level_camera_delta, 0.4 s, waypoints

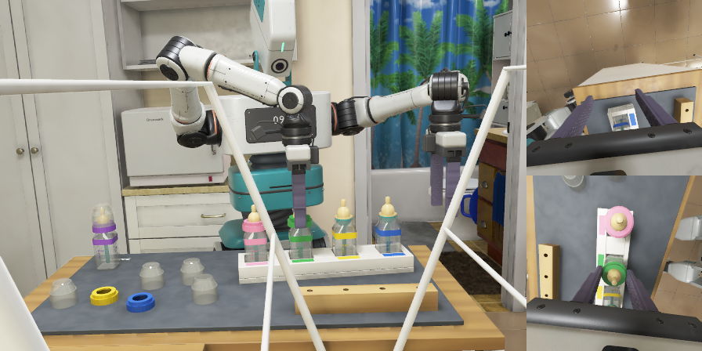R 65 295 1049, 0 100 0, 1 0 100, 51. L 385 284 1061, 0 100 0, -4 0 -100, 90. Base. Camera 1285, -1 18 98, 100 5 0

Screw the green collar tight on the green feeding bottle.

R500502500500496500512 L500500500 B500500500
